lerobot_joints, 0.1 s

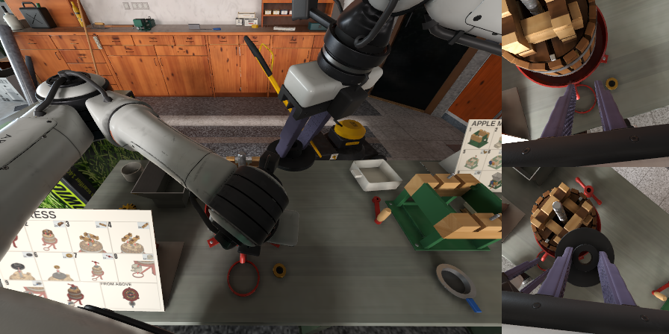R joints 107 20 -80 97 -83 87 35, 458 18 409, 23 23 -94, 71 -71 0, 40. L joints 93 21 -94 134 -108 96 117, 342 61 241, 35 4 -93, 9 -100 -1, 31. Torso joints 394. Base. Head 15 44. Camera 150 21 637, 69 19 -70, 26 -97 0
{"right_j1.pos": 107.2, "right_j2.pos": 19.7, "right_j3.pos": -80.1, "right_j4.pos": 97.4, "right_j5.pos": -82.7, "right_j6.pos": 87.2, "right_j7.pos": 35.4, "right_grip.pos": 32, "left_j1.pos": 93.1, "left_j2.pos": 21.4, "left_j3.pos": -93.6, "left_j4.pos": 133.7, "left_j5.pos": -107.9, "left_j6.pos": 96.1, "left_j7.pos": 116.9, "left_grip.pos": 24, "t1.pos": 393.9, "forward.pos": 0.0, "left.pos": 0.0, "turn_left.pos": 0.0, "pan.pos": 15.0, "tilt.pos": 44.1}

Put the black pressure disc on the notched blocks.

{"right_j1.pos": 108.3, "right_j2.pos": 11.3, "right_j3.pos": -80.3, "right_j4.pos": 89.2, "right_j5.pos": -83.5, "right_j6.pos": 86.9, "right_j7.pos": 35.7, "right_grip.pos": 24, "left_j1.pos": 88.0, "left_j2.pos": 18.1, "left_j3.pos": -99.5, "left_j4.pos": 132.6, "left_j5.pos": -116.2, "left_j6.pos": 92.8, "left_j7.pos": 116.0, "left_grip.pos": 24, "t1.pos": 394.1, "forward.pos": 0.0, "left.pos": 0.0, "turn_left.pos": 0.0, "pan.pos": 15.0, "tilt.pos": 44.1}
